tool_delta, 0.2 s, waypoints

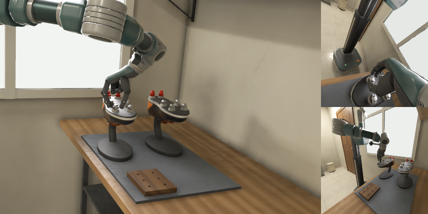R -116 329 1271, 1 100 1, -97 1 25, 25, tips 15 27 124, 24 67 126, 6 67 125, -10 41 60, -22 40 54. Base. Camera 533, 2 25 97, 100 -10 0

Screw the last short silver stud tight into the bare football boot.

R500499501500501442501t500500500i500500500m500500500r500499505l501499504 B500500500
